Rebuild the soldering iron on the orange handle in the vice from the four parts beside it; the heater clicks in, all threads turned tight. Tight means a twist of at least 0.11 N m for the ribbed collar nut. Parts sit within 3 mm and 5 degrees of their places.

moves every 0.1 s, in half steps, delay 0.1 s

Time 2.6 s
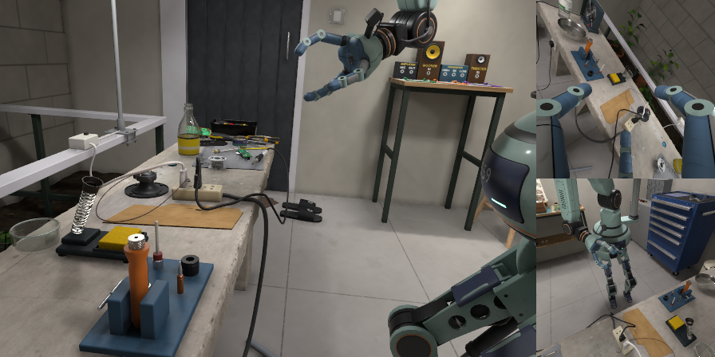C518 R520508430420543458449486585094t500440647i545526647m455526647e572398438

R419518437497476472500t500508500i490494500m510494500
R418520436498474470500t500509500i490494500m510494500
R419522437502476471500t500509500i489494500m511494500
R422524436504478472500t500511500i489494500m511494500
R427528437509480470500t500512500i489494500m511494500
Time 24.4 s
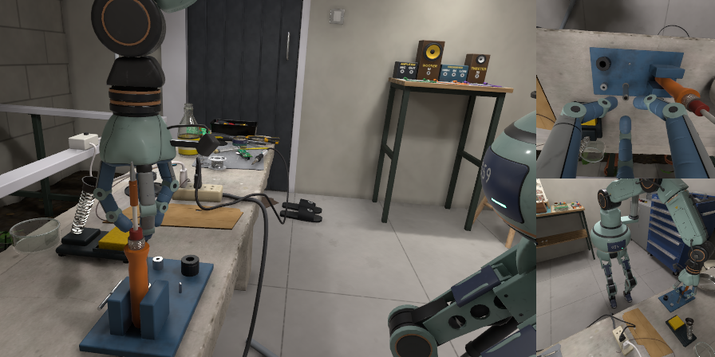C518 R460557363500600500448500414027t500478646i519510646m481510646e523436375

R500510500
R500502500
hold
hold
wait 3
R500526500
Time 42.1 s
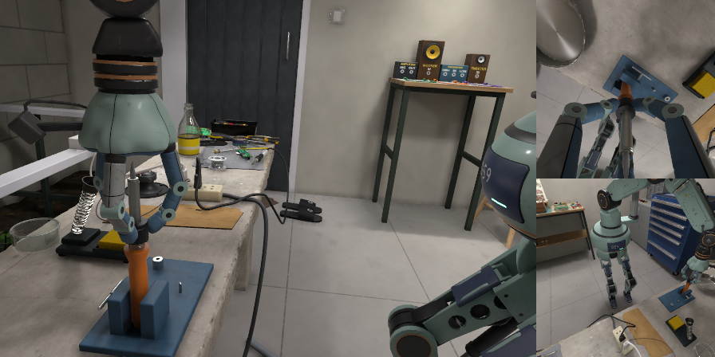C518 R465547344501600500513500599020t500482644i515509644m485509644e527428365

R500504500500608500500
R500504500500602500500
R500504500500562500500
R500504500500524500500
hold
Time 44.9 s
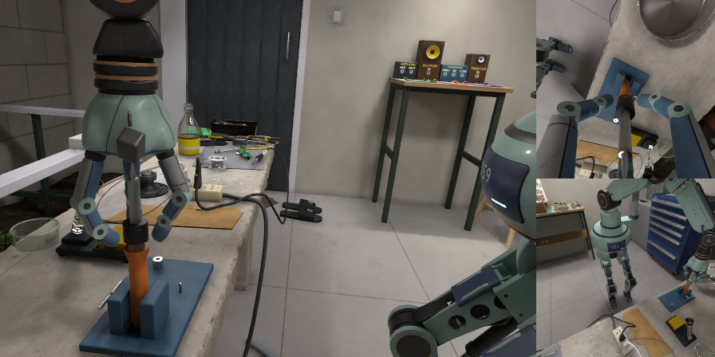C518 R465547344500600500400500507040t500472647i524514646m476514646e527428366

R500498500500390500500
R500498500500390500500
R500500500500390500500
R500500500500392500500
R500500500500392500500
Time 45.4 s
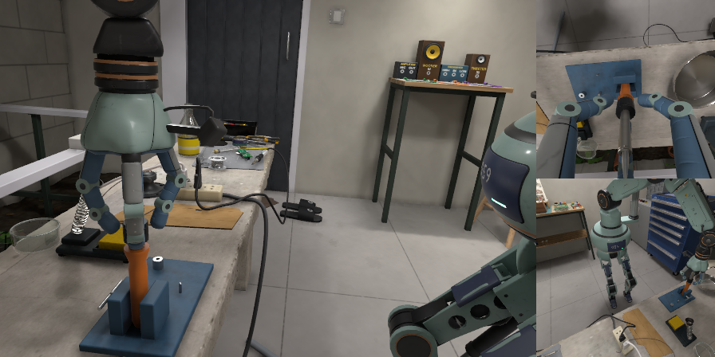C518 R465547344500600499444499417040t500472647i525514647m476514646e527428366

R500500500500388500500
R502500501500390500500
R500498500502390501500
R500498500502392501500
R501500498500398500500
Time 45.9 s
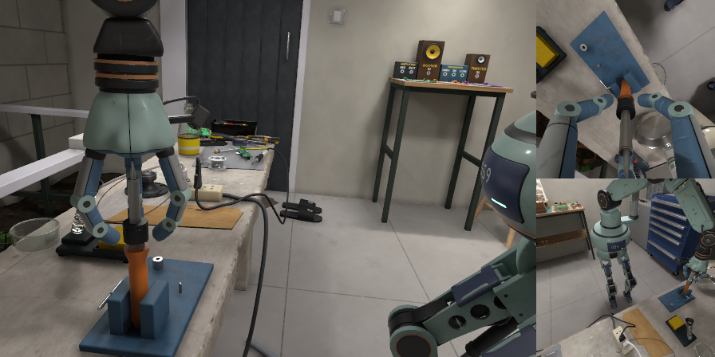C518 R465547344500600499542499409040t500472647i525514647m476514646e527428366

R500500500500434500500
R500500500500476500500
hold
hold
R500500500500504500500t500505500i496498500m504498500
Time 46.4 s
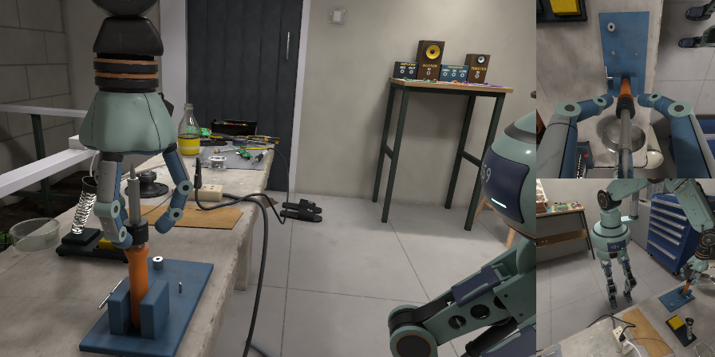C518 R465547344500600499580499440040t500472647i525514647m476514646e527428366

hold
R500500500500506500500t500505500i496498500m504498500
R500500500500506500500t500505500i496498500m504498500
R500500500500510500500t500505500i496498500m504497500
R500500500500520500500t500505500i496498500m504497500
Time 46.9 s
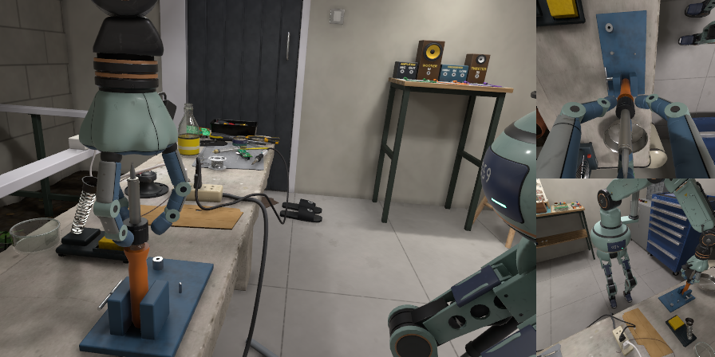C518 R465547344500600499577499437030t500478647i520512647m480512646e527428366

R500500500500554500500t500500499i496498500m504497500
R500500500500590500500t500499500i498499500m500499500
R502502501500608500500t500511496i488493494m512493494
R500502500500610500500t500521490i477487485m524486485
R500500500500608500500t500527485i469483477m531481476
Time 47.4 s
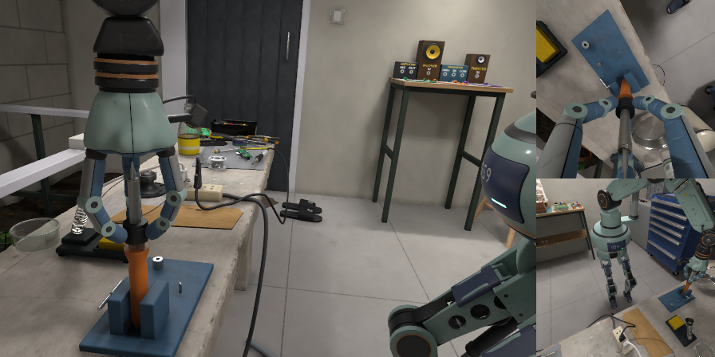C518 R466547344500600500527500404022t500481647i516509647m483510647e527428366

R500500500500610500500
R500498500500612500500i470484478
R500498500500610500500
R500498500498612499500
R500498500498610499500
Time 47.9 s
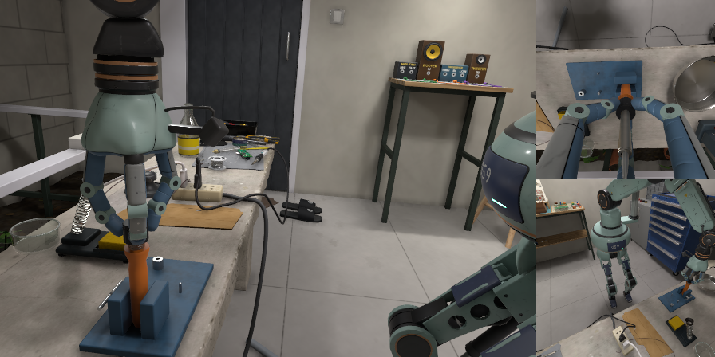C518 R465547344500600500431500428019t500483646i516509646m485510646e527428365

R500498500500608500500
R500498500500608500500
R500498500500610500500
R500498500500610500500
R500498500500610500500
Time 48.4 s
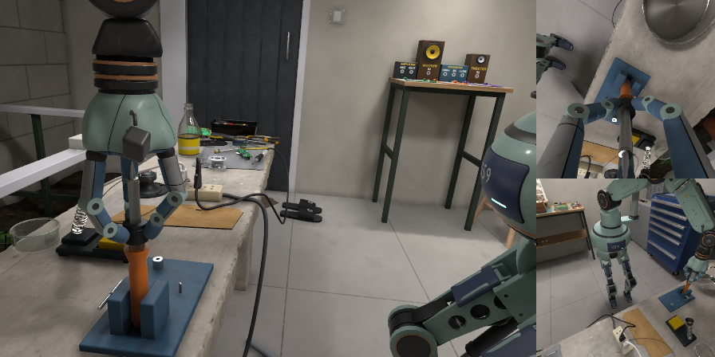C518 R465547344501600499403501523019t500483646i516509646m485510646e527428366

R500498500500612500500
R500498500502612501500
R500498500502612501500
R502498501500610500500
R502498501500612500500
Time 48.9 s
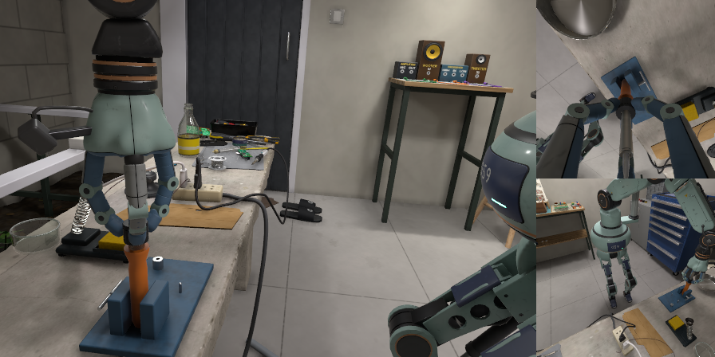C518 R465547344501600500469500595019t500483646i516509646m485510646e527428365

R502498501500612500500i469485478m529480477
R500498500500610500500
R502498501500610500500
R502498501500604500500
R502498501500564500500
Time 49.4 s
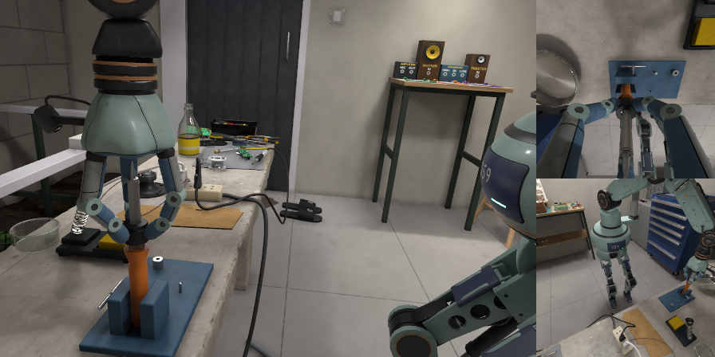C518 R465547344501600499567500574019t500483646i515509646m485510646e527428366

R500498500500524500500
hold
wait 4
R503496499
hold
hold
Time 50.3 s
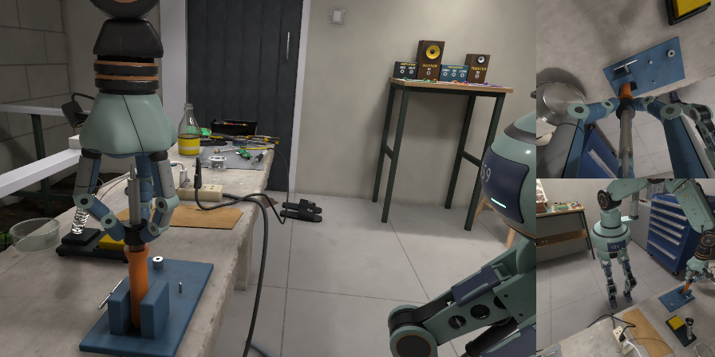C518 R465547344500600499585500552019t500482646i515509646m485509646e527428366

R502496501500498500500t500513493i483492491m516489490
R500496500500494500500t500499500i499500500m501500500
R501496498500486500500t500498500i502501500m498501500
R501498498500472500500t500497500i503502500m497502500
R500500500500438500500t500495500i504502500m496503500
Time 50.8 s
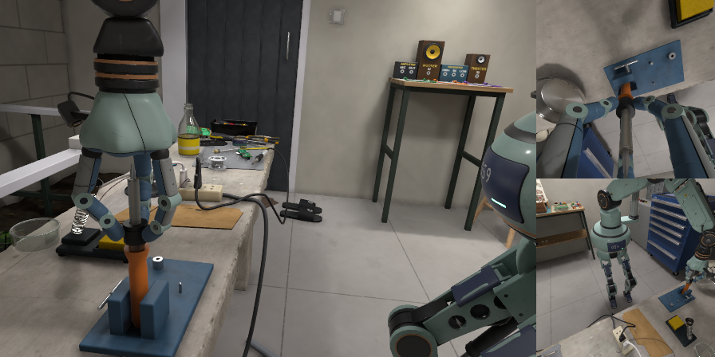C518 R465547344500600499581500559025t500480646i517511647m483510647e527428366

R500500500500408500500t500495500i505502500m496502500
R502500501500392500500i503501500
R502500501500392500500
R500500500500390500500
R500500500500390500500
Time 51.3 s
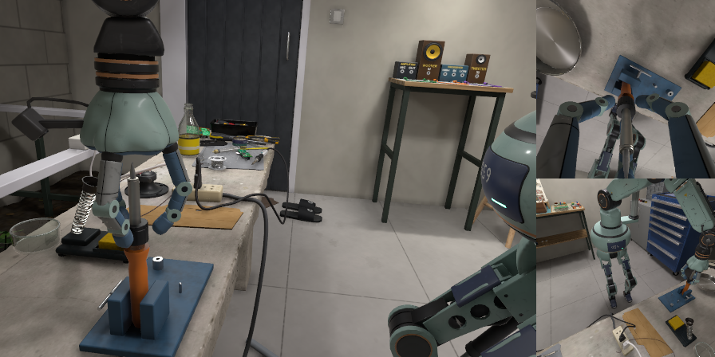C518 R466547344501600499506501600034t500474646i522513646m479513646e527428366

R500500500500388500500
R500500500500388500500
R500500500500390500500
R500500500500392500500
R500500500500390500500
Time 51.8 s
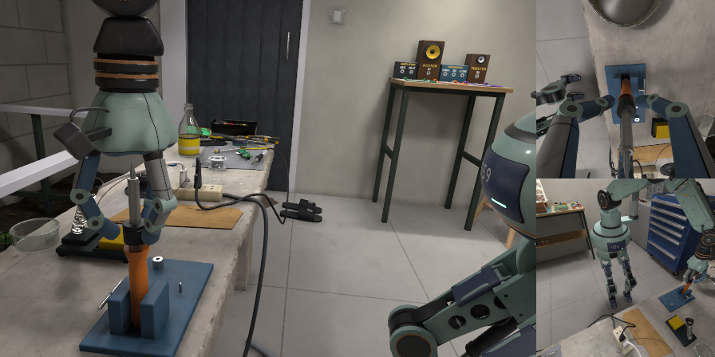C518 R466547344501600500417501555034t500474646i522512646m478513646e527428366

R500500500500390500500
R500500500500388500500
R499500502500390500500
R499500502500392500500
R500500500500392500500
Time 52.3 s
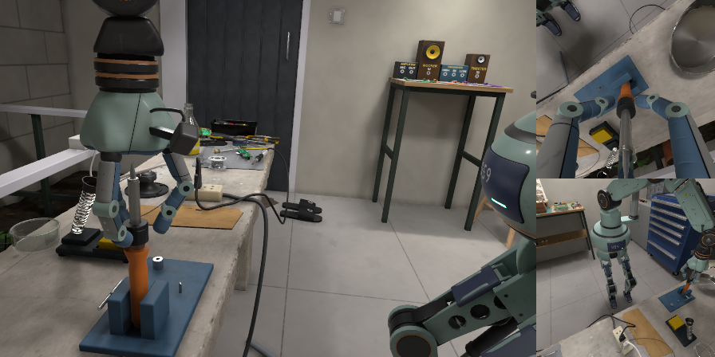C518 R465547344500600500410500456034t500474646i522512646m478513646e527428366

R500500500500392500500
R500500500500390500500
R500500500500392500500
R500500500500392500500
R500500500500390500500
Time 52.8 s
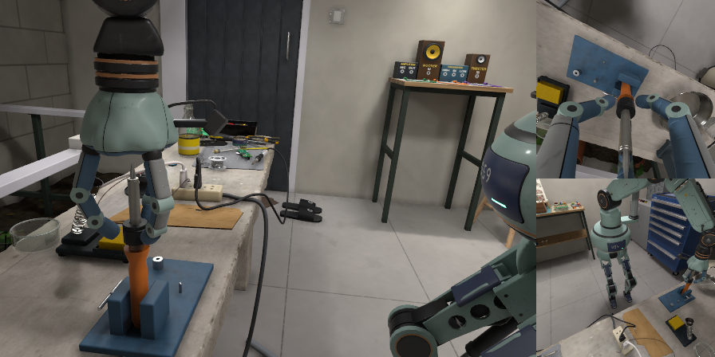C518 R465547344500600499491499400034t500474646i522512646m478513646e527428366

R500500500500392500500
R500500500500390500500
R500500500500398500500
R500500500500436500500
hold
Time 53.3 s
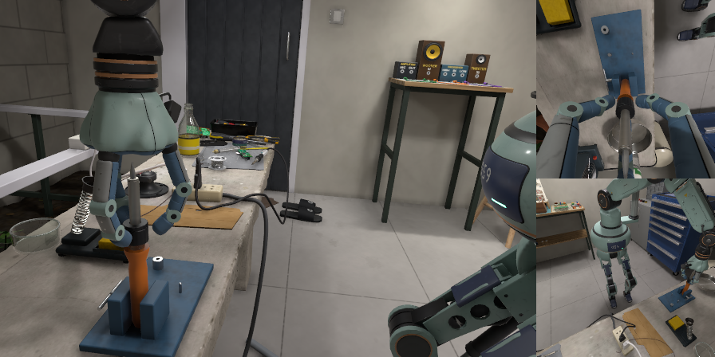C518 R466547344501600499577499436034t500474646i522512646m478513646e527428366

R500500500500496500500
hold
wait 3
R500502500
hold
hold
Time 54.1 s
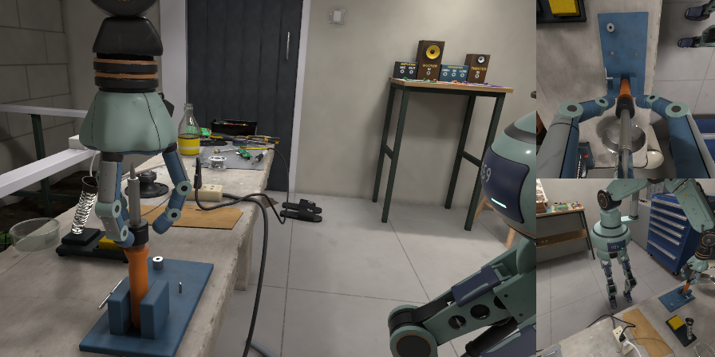C518 R466547344501600499580499439034t500474646i522512646m478513646e527428366

hold
R498500499500502500500t500505500i496498500m504498500
R498500499500504500500
R500500500500506500500t500505500i496498500m504498500
R500500500500508500500t500505500i496497500m504497500
R500500500500510500500t500505500i496497500m504497500
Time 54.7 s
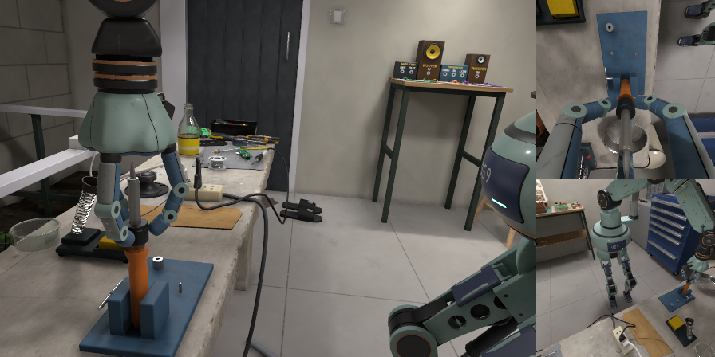C518 R465547344501600499578499437026t500479646i518511647m482511647e527428366

R500500500500520500500t500504498i495497497m505497497
R500502500500554500500t500514493i482490490m517490490
R500502500500590500500t500523487i472485480m528483480
R500500500500606500500t500525485i469483477m530482477
R500500500500610500500
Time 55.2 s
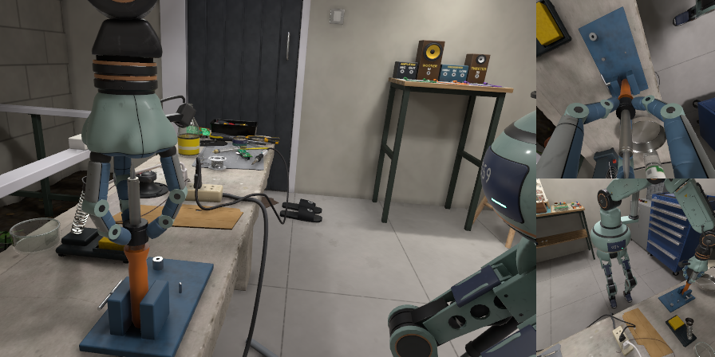C518 R465547344501600499546499411021t500482646i516509646m484510646e527428366

R500498500500610500500i470483478
R500498500500612500500m529482478
R500498500500610500500
R500498500500608500500
R500498500500610500500
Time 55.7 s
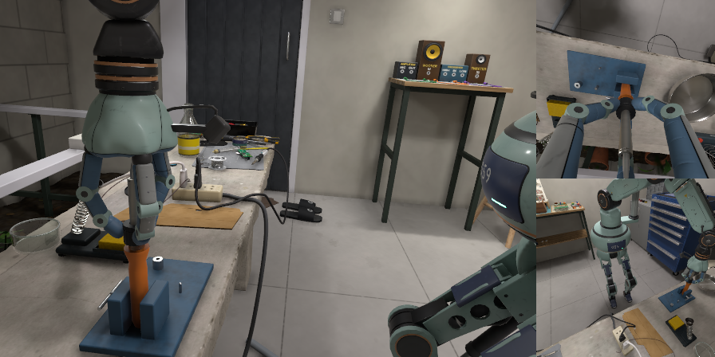C518 R465547344500600499447500415020t500482646i516509646m485509646e527428366

R500498500500612500500
R500498500500612500500
R500498500500612500500
R500498500500610500500
R500498500500610500500
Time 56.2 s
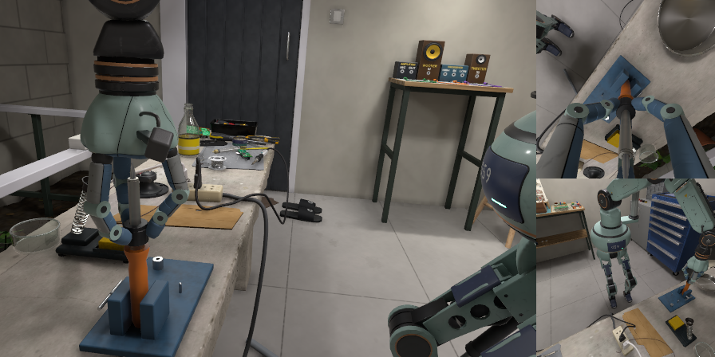C518 R465547344500600500400500502020t500482646i516509646m485509646e527428366

R500498500500612500500
R500498500500612500500
R500498500500610500500
R500498500500608500500
R500498500500610500500
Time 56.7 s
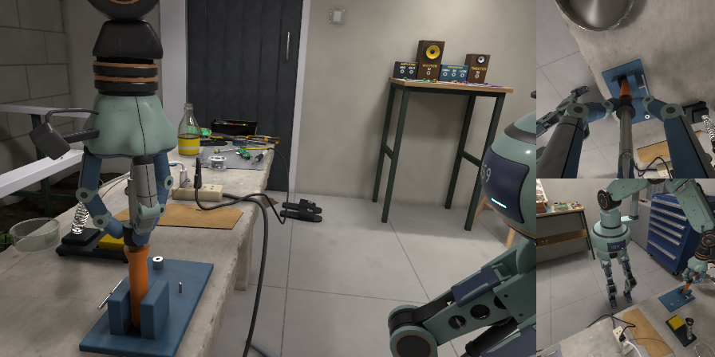C518 R465547344501600500451501587020t500482646i516509646m485509646e527428365

R500498500500610500500
R500498500500610500500
R502498501500610500500
R502498501500612500500
R500498500500602500500
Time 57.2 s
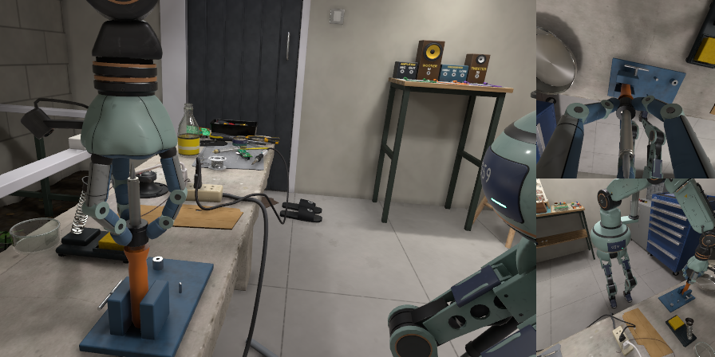C518 R465547344501600499550500586020t500482646i516509646m485509646e527428366

R500498500500566500500
hold
R502498501500504500500
hold
hold
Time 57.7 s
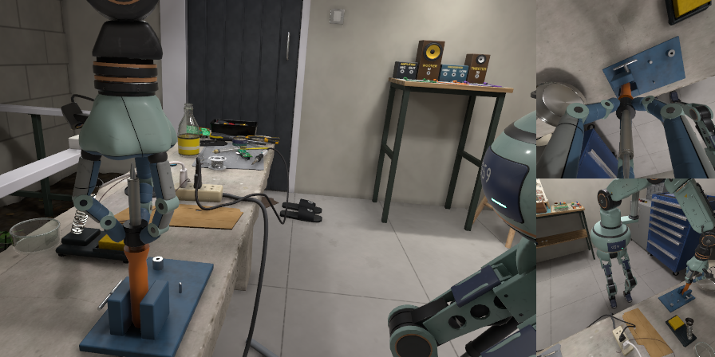C518 R465547344501600499585500552020t500482646i516509646m484509646e527428366

R500498500500496500500t500518490i477487485m523486485
R500498500500494500500t500506497i491495496m508495496
R500498500500486500500t500499500i501500500m499501500
R500498500500472500500t500497500i503501500m498502500
R501500498500440500500t500496500i504502500m497503500
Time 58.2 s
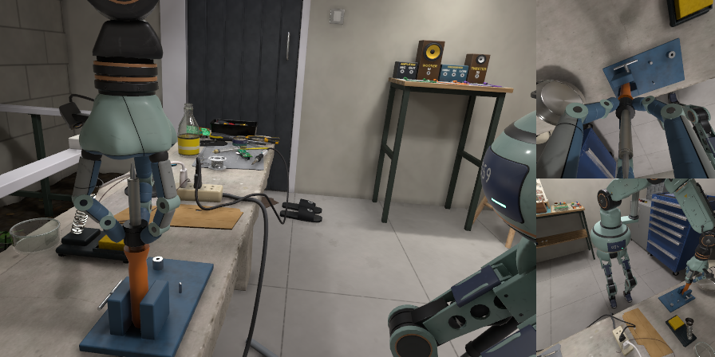C518 R465547344501600499582500557023t500481646i516510646m483509646e527428366

R500500500500408500500
R500500500500392500500
R500500500500394500500t500499500i502501500m499501500
R500500500500392500500t500498500m499501500
R500500500500390500500m499501500
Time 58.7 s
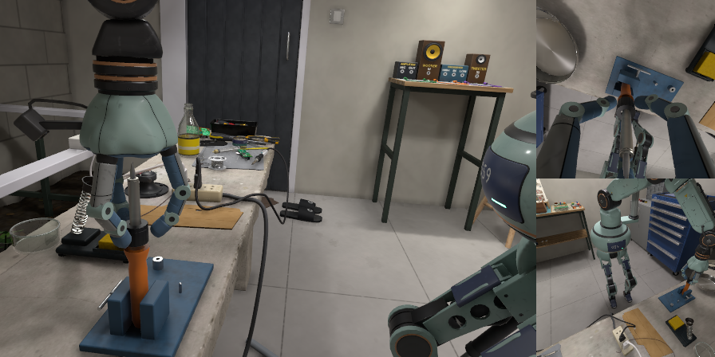C518 R465547344501600500516500599031t500477646i520512646m480512646e527428365

R500500500500392500500i501500500m499500500
R500500500500390500500t500499501
R500500500500390500500
R500500500500392500500
R500500500500392500500
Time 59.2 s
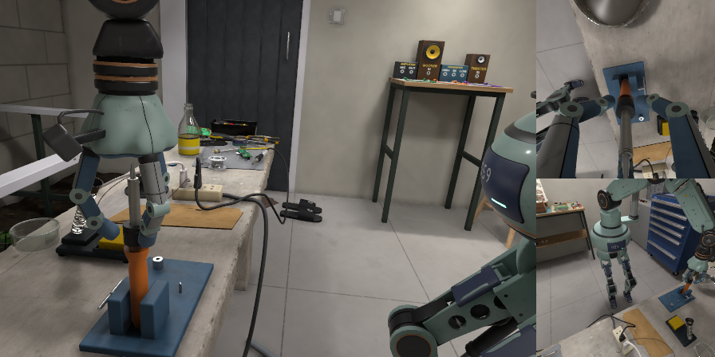C518 R465547344500600500424500565034t500474647i521512646m479512646e527428365

R502500501500392500500
R502500501500392500500
R500500500500390500500
R500500500500392500500
R500500500501390498500
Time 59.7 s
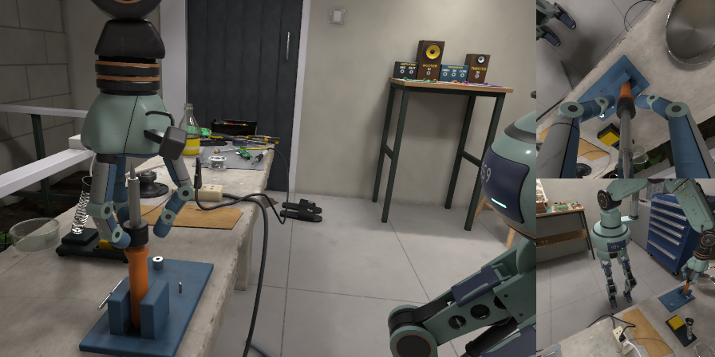C518 R466547344500600500405500469034t500474647i521512646m479512646e527428366

R500500500501392498500
R500502500500392500500
R500500500500392500500
R500500500500390500500
R500500500500392500500
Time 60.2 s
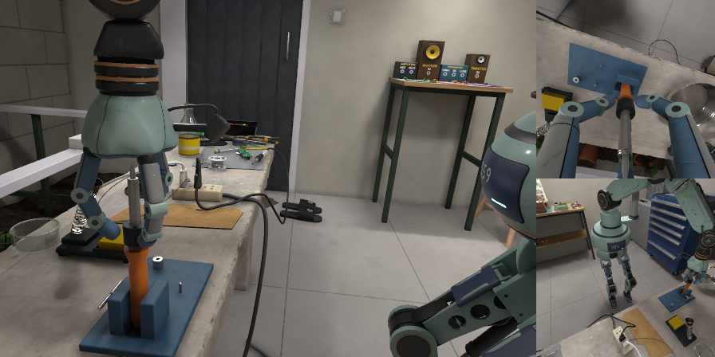C518 R466547344500600500477500403034t500474647i521512646m479512646e527428366

R500500500500390500500
R500500500500390500500
R500500500500398500500
R500500500500436500500
R500500500500476500500
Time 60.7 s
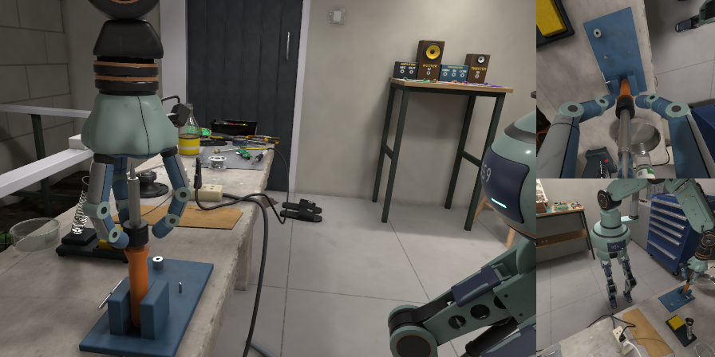C518 R466547344501600500569499428034t500474647i521512646m479512646e527428366

hold
hold
R500500500500504500500t500506500i497498501m503498501
hold
R500500500500504500500t500506499i496498500m504498500
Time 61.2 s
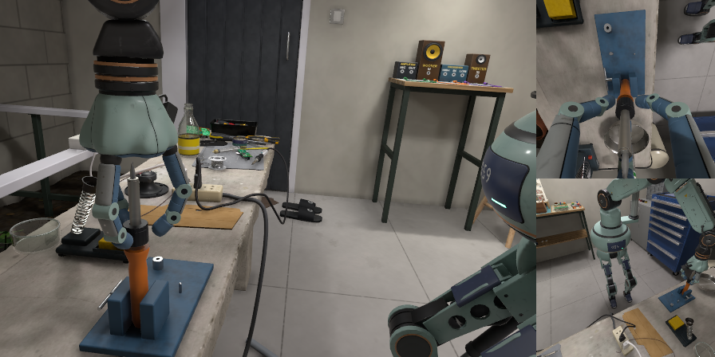C518 R466547344501600500576499435032t500476647i521512646m479512646e527428366

R500500500500506500500t500506500i495497500m505497500
R500500500500510500500t500501500i495497500m505497500
R500500500500520500500t500502499i499500499m501499499
R500500500500556500500t500511495i487493493m513492493
R500500500500590500500t500521489i476487484m524485484
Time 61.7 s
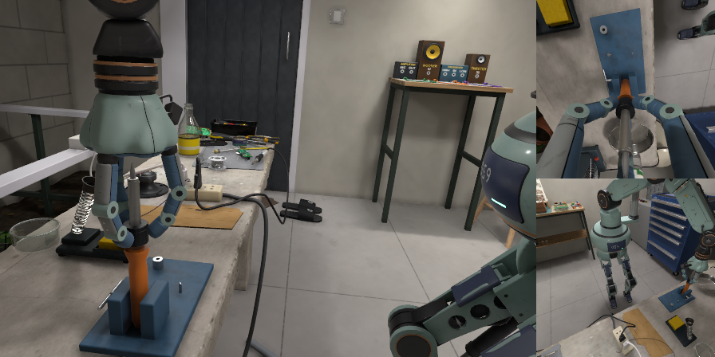C518 R465547344501600500569499428024t500480647i517509647m483510648e527428366

R500500500500606500500t500527484i469483477m531481476
R500500500500610500500
R500498500500610500500
R500498500500608500500
R500498500500608500500
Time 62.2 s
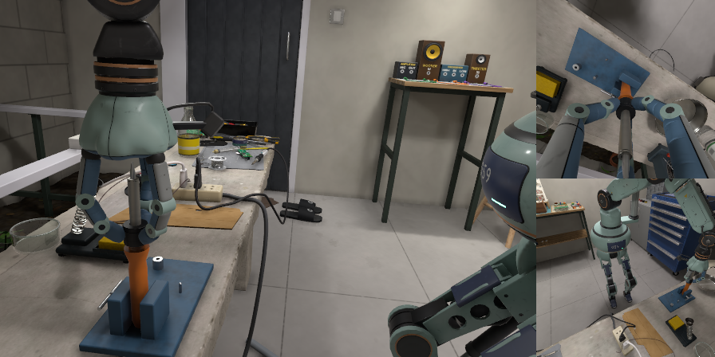C518 R465547344500600500482500402019t500483646i516508646m485510646e527428366

R500498500500610500500
R500498500500608500500
R500498500500610500500
R500498500500612500500
R500498500500610500500
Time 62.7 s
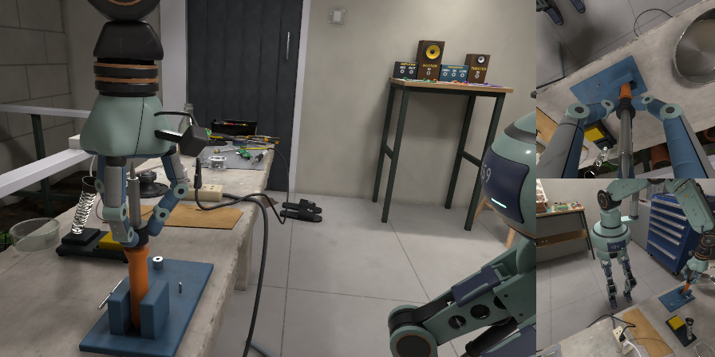C518 R465548344500600500407500463019t500483646i516508646m485510646e527428366

R500498500500608500500
R500498500500608500500m529480477
R500498500500608500500
R500498500500608500500
R500498500500598500500
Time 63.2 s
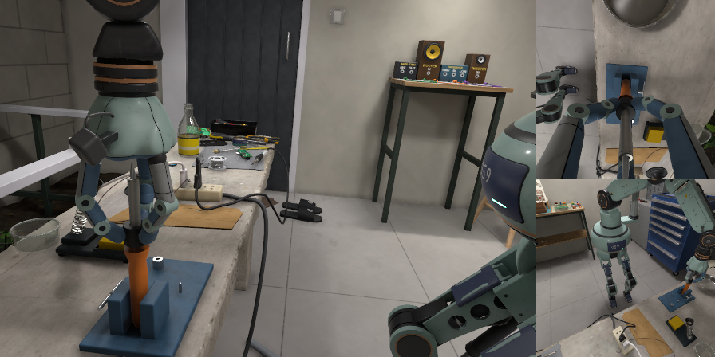C518 R465548344501600500420501560019t500483646i516508646m485510646e527429365

R500498500500584500500
R500498500500576500500
R500498500500570500500
R500498500500564500500
R500498500500560500500
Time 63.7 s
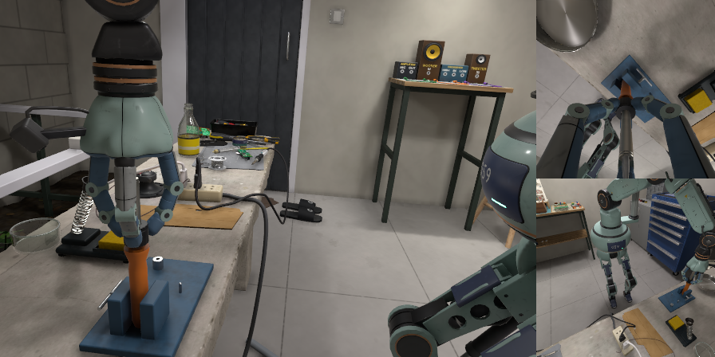C518 R465548344501600500487501599019t500483646i516508646m485510646e527429366

R500498500499560502500i468486477m527478477
R500498500500556500500
R500498500500544500500
R500498500500528500500
R500498500500520500500
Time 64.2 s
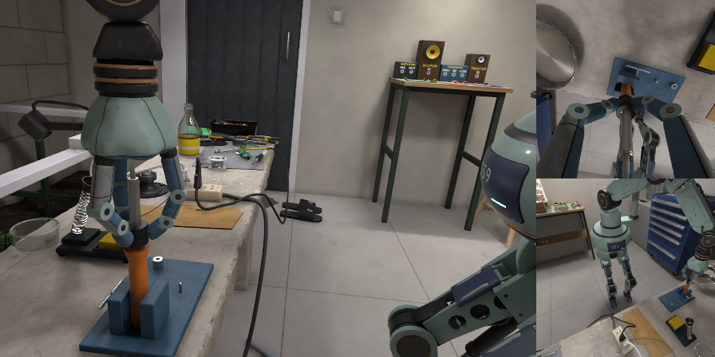C518 R465548344501600499537501593019t500483646i516508646m485509646e527429366

R500498500500520500500
R500498500500520500500
R500500500500494500500i467487477m526477477
hold
R500500500500496500500
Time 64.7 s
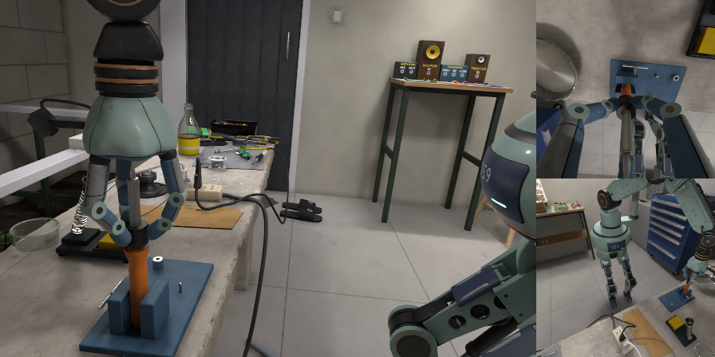C518 R465548344500600499547500588019t500483646i517507646m486511646e527429366

hold
hold
R500500500500514500500i467487477m526476477
R500500500500524500500
R500500500500518500500
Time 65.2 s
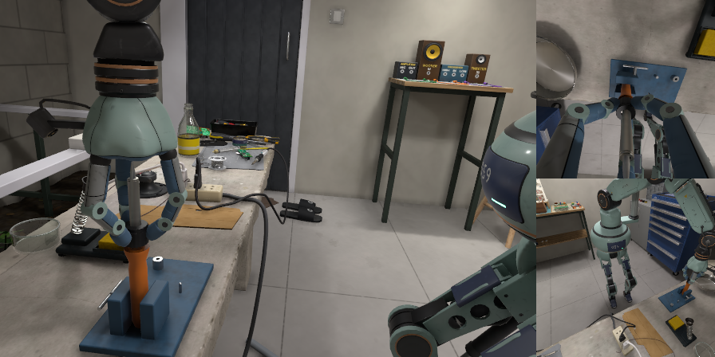C518 R465548344500600499550500586019t500482646i517507646m486511646e527429366

Rt501525485i466489477m524475477
hold
Rt501525485i465490477m523473477
Rt501520490i474489485m521481484
R500500500500500500500t500507497i490497496m507492496
R500500500500498500500t500499500i501501500m499500500
R499500502500496500500t500497500i502502500m497501500
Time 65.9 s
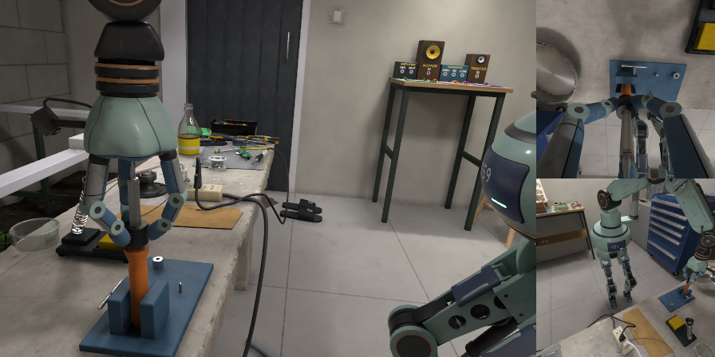C518 R466548344500600499553501585021t500482646i518506646m487512646e527428366

R499496502t500495500i503502500m496502500
R500476500500498500500t500489500i508507500m488504500
R500452500i507507500
R500428500t500494500i504505500m492502500
R500416500t500499500i501503500m497500500
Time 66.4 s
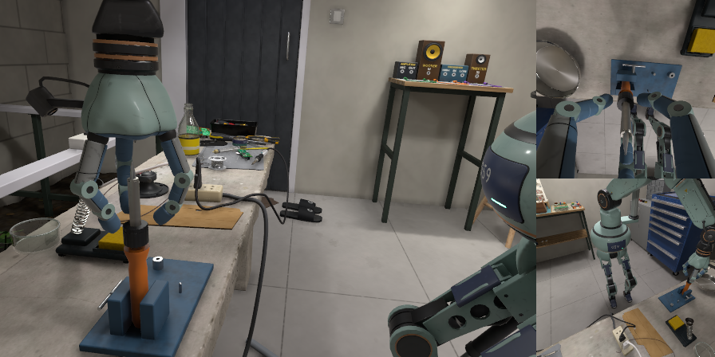C518 R465541344500600499552501586043t500470647i526513646m475516646e529425366

R502422501492500502500
R503432502482500505500
R507442504474500507500
R511448505469500511500
R516454508466500512500
